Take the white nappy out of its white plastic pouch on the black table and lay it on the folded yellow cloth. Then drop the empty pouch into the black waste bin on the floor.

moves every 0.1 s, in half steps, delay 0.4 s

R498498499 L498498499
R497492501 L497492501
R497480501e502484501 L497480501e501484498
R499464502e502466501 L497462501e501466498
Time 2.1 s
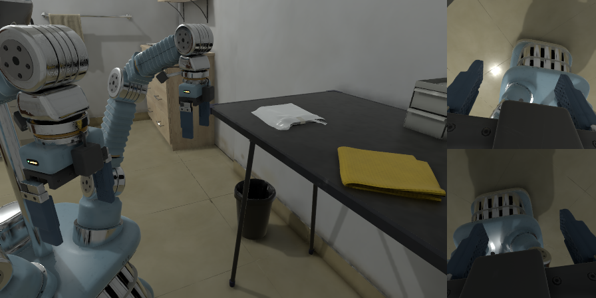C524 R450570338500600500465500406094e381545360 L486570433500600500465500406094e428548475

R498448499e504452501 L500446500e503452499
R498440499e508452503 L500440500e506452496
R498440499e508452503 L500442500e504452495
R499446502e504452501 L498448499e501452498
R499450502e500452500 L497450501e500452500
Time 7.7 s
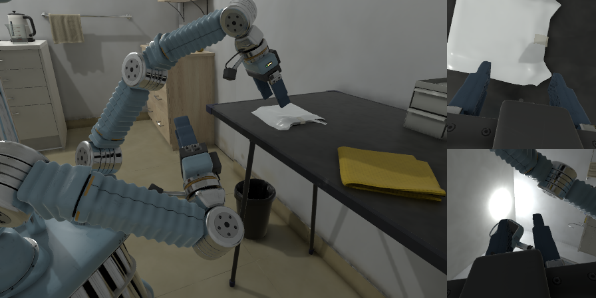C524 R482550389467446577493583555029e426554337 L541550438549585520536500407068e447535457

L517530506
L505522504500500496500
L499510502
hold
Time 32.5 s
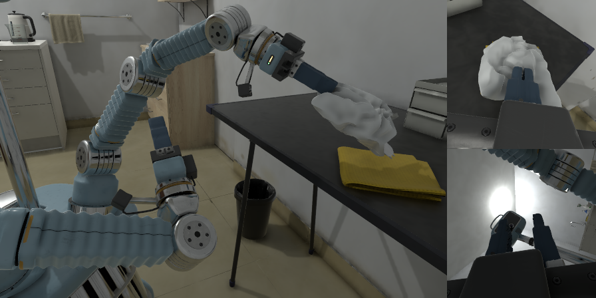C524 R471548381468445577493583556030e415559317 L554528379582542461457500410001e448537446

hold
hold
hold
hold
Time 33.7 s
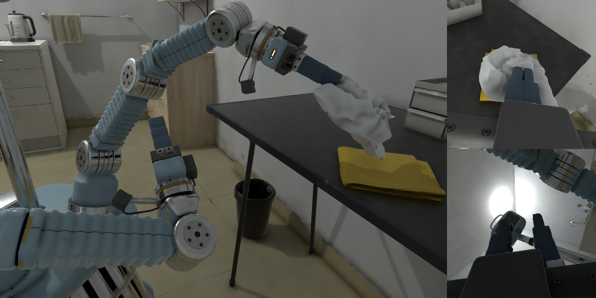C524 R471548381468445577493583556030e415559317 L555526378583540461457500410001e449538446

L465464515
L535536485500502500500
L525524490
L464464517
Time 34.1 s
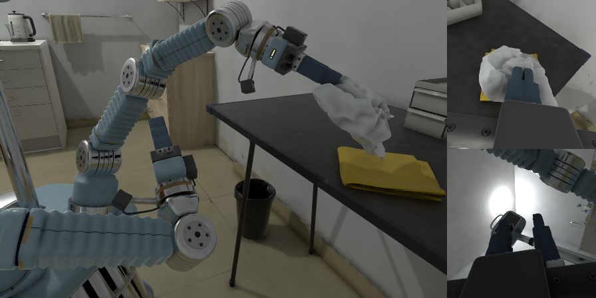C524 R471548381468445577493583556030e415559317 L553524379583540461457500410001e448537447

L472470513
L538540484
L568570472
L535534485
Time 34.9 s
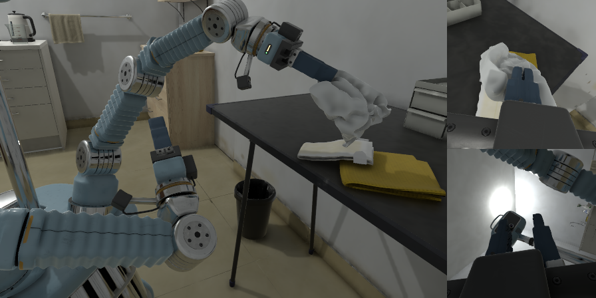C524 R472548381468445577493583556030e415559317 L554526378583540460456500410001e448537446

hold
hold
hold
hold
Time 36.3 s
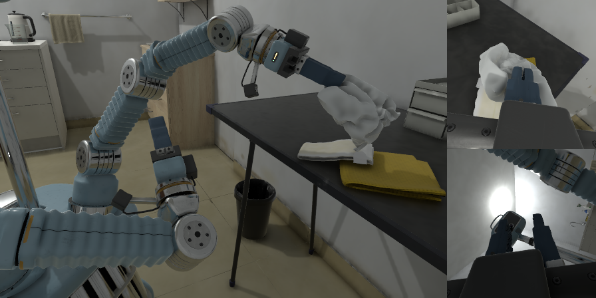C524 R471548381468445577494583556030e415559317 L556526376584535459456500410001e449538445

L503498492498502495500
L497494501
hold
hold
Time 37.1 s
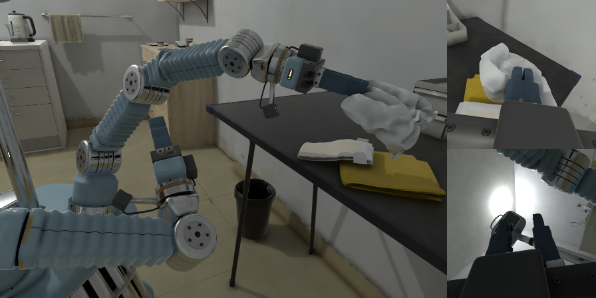C524 R471548381468445577493583556030e415559317 L563527368587519454453500412001e452541442

hold
hold
hold
hold
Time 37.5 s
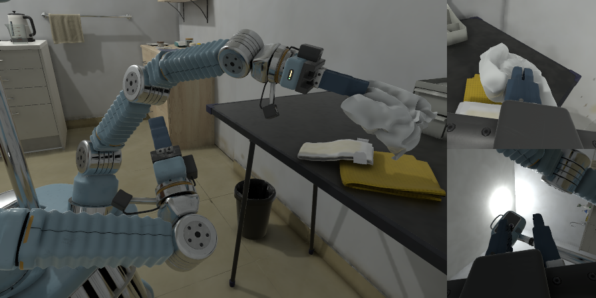C524 R471548381468445577493583556030e415559317 L563527368587519454453500412001e452541442

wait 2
L498492546501494503500
L496490592502488507500
L492488625503484510500
L492496621504484512500
L491504618506484513500
L487512617506484513500e474478565
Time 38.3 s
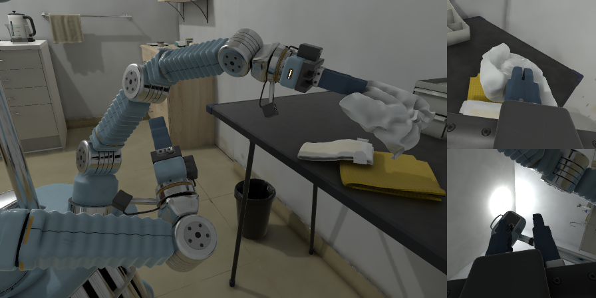C524 R471548381468445577493583556030e415559317 L563526373588520456455500411001e451540443

L481520615506486513500
L478530611505488515500
L476538604505490515500
L474546593505490517500
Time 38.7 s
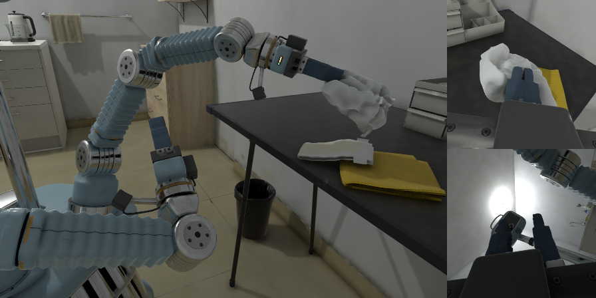C524 R471548381468445577494583556030e415559317 L561526396590528466464500407001e445533456

L472552581505490517500
L469556565505492517500
L466562551505494517500
L466566541505496517500
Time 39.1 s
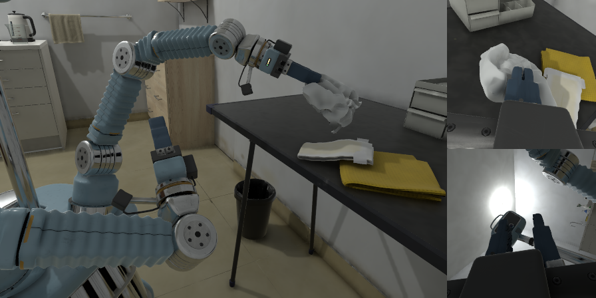C524 R471548381468445577493583556030e415559317 L558533416589537474472500404001e438529469

L464572534505496517500
L466568528503496516500
L477544517
L489518507
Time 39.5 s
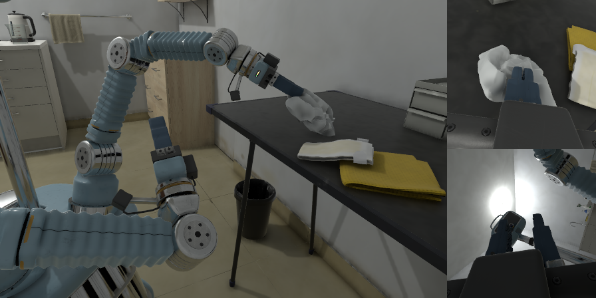C524 R471548381468445577493583556030e415559317 L552545429586547479476500403001e431527477

hold
L498496499502500501500
hold
hold
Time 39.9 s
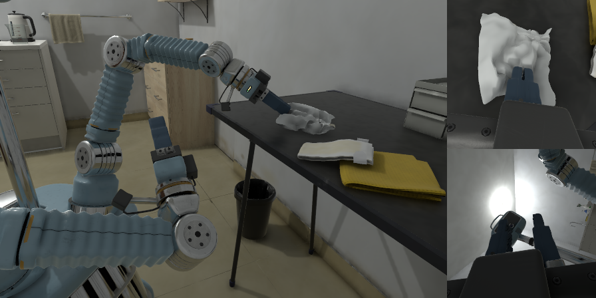C524 R471548381468445577493583556030e415560317 L547556433582554481478500402001e427526481

hold
L498496499500500500540
hold
hold
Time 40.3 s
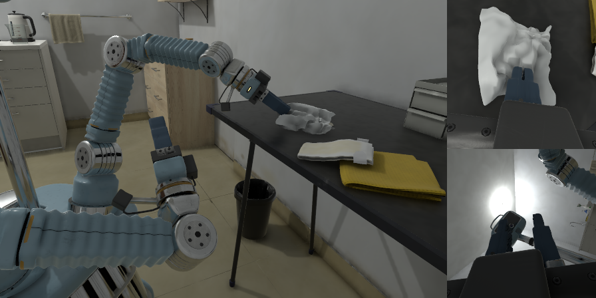C524 R471548381468445577493583556030e415559317 L547556433582554482478500402001e427526481

hold
hold
hold
L496490500
L494480500499500502500
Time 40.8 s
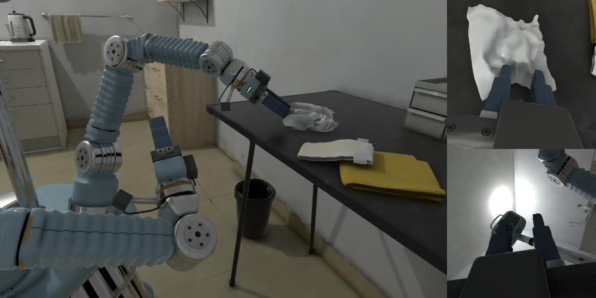C524 R471548381468445577493583556030e415559317 L547556433582555482478500402035e427526481

L491470490501502503500
L492468476500506504500
L496470454502508505500
L502472437502510507500
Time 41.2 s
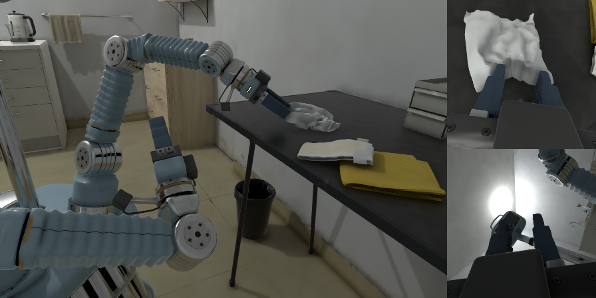C524 R471548381468445577493583556030e415559317 L547556433582555482478500402041e427526481

L506478415502512507500
L511486400502514507500
L516498388502516505500
L521508386502516505500
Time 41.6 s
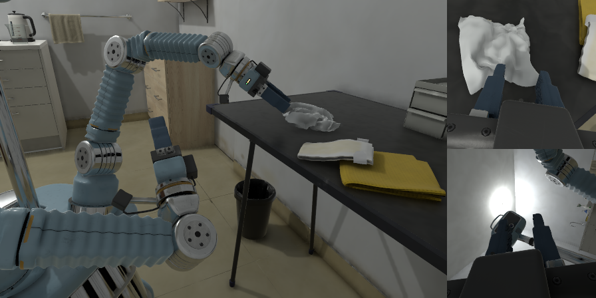C524 R471548381468445577493583556030e415559317 L546551429580557480475500403041e429526479

L520518399500516504500
L518528411500514504500
L514536426501512503500
L511542442502508501500
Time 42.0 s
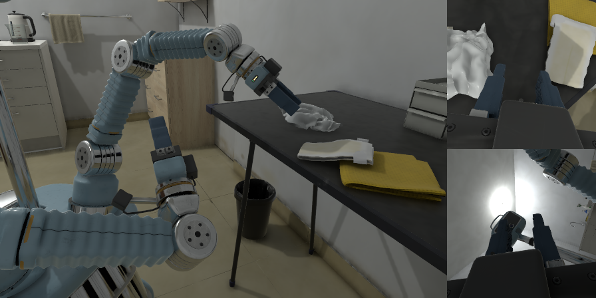C524 R471548381468445577493583556030e415559317 L548548411575561474467500406041e438529468

L508544460500506500500
L503542480
L502530494
L500514500
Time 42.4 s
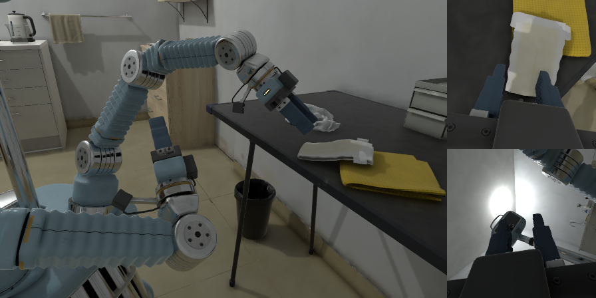C524 R471548381468445577493583556030e415559317 L552554393570564468458500409041e447534457

hold
hold
hold
L497506501501500503496
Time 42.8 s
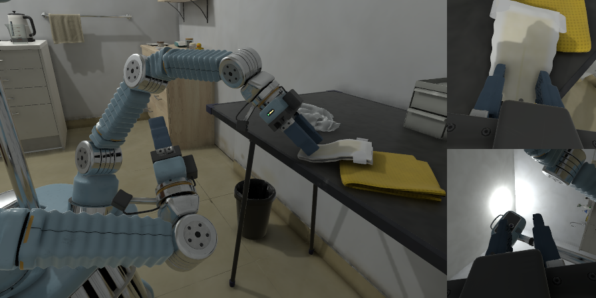C524 R471548381468445577493583556030e415559317 L553562387569564466456500410041e449536455

hold
L499506502501500503496
hold
L499506502499500502496
hold
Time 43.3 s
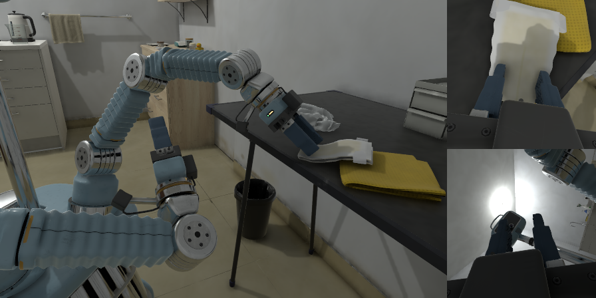C524 R471548381468445577494583556030e415560317 L553562387569563466456500410038e449536455

L499504502501500503496
hold
L499506502502500501496
hold
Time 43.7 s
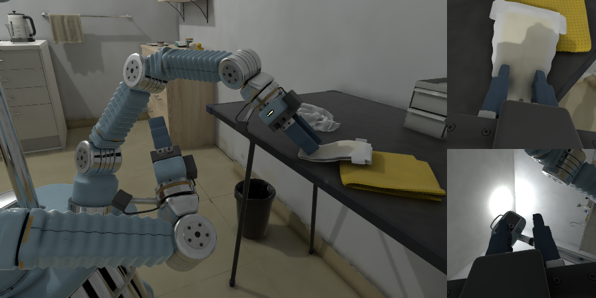C524 R471548381468445577494583556030e415560317 L553562387569564466456500410031e449536455

L499506502500500500496
L499506502501500503500
L499506502501500503496
hold
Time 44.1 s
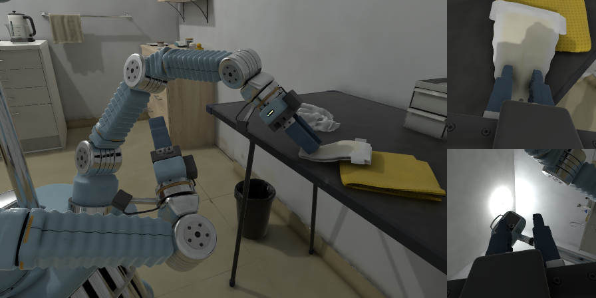C524 R471548381468445577493583556030e415560317 L553562387569564466456500410024e449536455

L499506502501500503496
hold
L499506502501500503496
hold
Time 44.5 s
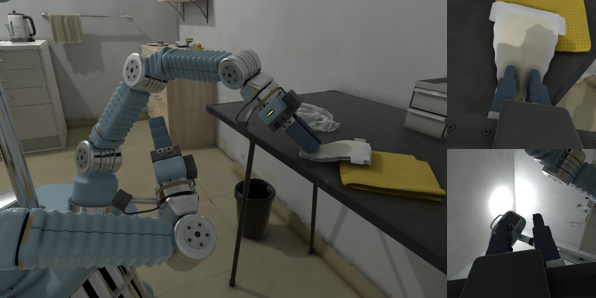C524 R471548381468445577494583556030e415560317 L553562387569563466456500410019e449536455

L499506502501500503496
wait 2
L505480498498500495500
L510454491494500487496
L520440480492500482500
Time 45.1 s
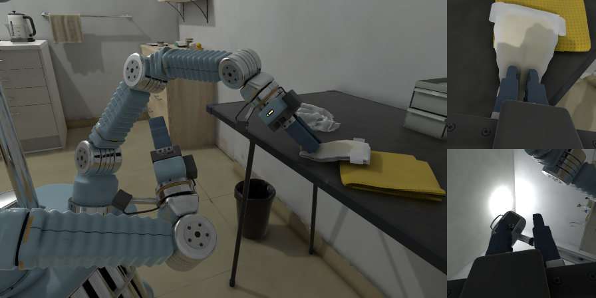C524 R471548381468445577494583556030e415560317 L553562387569564466455500410014e449536455

L529442472492500482497
L540460461491500484497
L546476457493500485497
L546494457492500486500
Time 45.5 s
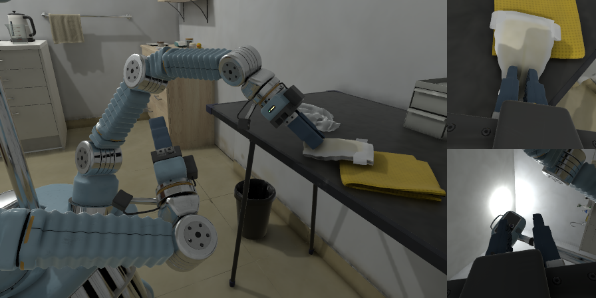C524 R471548381468445577493583556030e415560317 L554557386572560464455500411012e449536455

L546506462495500490497
L539518470
L530522477
L516514487
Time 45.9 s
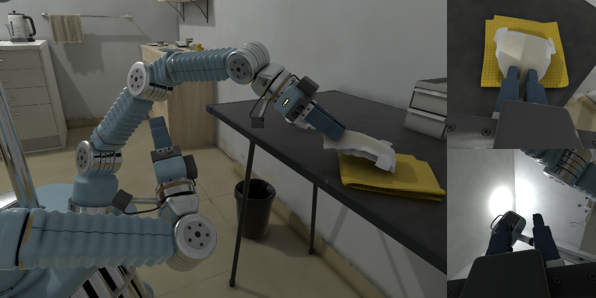C524 R471548381468445577493583556030e415559317 L562551379577550461455500411012e453540448

hold
L498498499499500497500
L497498501
hold
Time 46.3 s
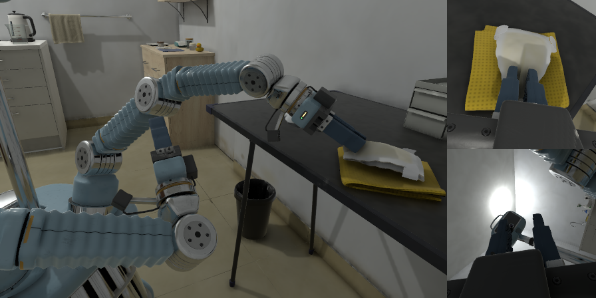C524 R471548381468445577493583556030e415559317 L569554373579548461455500411012e459548440

hold
L497498501500500500540
L497498501500500500540
L497498501500500500540
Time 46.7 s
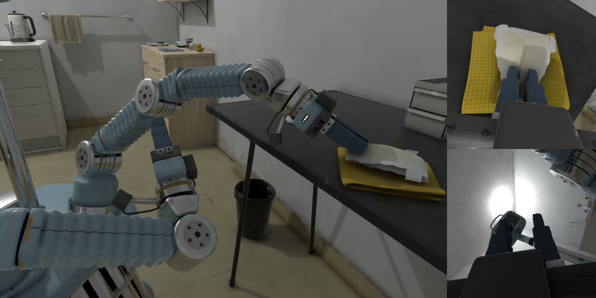C524 R471548381468445577494583556030e415559317 L570555372579547461455500411012e460549440

L499496502500500500540
L499496502500500500537
hold
hold
hold
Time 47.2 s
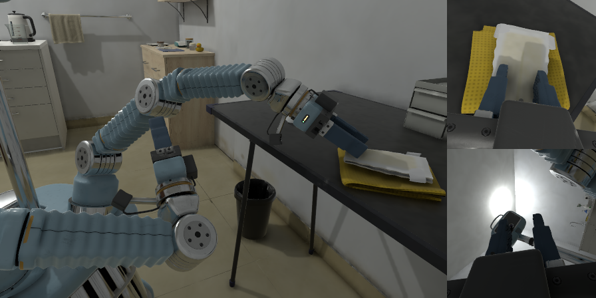C524 R471548381468445577493583556030e415559317 L570555372579547461455500411042e460549440

L494492504
L489484507
L481472512499498502500
L475464521501498503500
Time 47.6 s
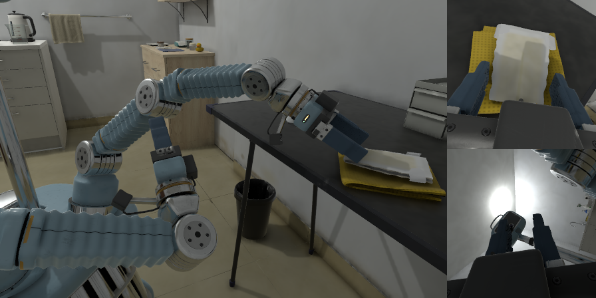C524 R471548381468445577493583556030e415559317 L570555372579547461455500411079e460549439

L471456538502496505500
L472456560504494508500
L471458583503488510500
L476464606504484512500
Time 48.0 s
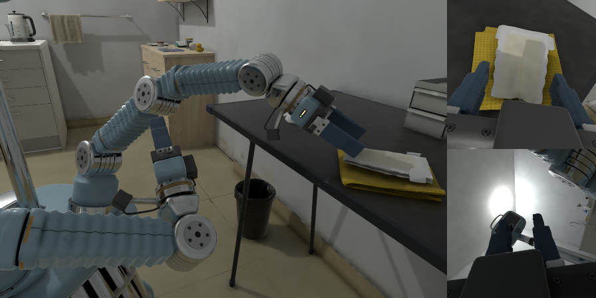C524 R471548381468445577493583556030e415559317 L568552374579547461456500410079e459548440

L478468624505482515500
L482474634505480517500
L484484635506480517500
L489492634506478519500
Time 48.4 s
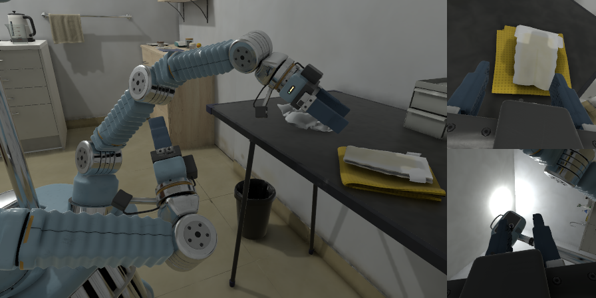C524 R471548381468445577493583556030e415559317 L563544386579552466461499408079e454542446

L495506624505480521500
L501524611505480521500
L508542593505482521500
L513558573505484521500
